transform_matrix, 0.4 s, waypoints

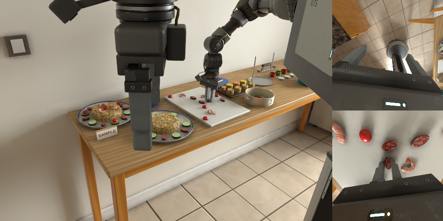R 306 -579 26, 0 0 -100, 71 -70 0, 19. L 514 369 441, 0 0 -100, 0 -100 0, 110. Camera 477 669 604, 4 -89 -46, -100 -5 1
right matrix: 0.700 0.714 -0.001 0.306 0.714 -0.700 -0.003 -0.579 -0.003 0.001 -1.000 0.026; gripper: 0.019
left matrix: 1.000 0.000 -0.001 0.514 0.000 -1.000 0.000 0.369 -0.001 0.000 -1.000 0.441; gripper: 0.110

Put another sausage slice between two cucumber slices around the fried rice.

right matrix: 0.704 0.710 -0.002 0.309 0.710 -0.704 -0.003 -0.569 -0.003 0.001 -1.000 0.053; gripper: 0.017
left matrix: 1.000 0.000 -0.001 0.514 0.000 -1.000 -0.001 0.369 -0.001 0.001 -1.000 0.441
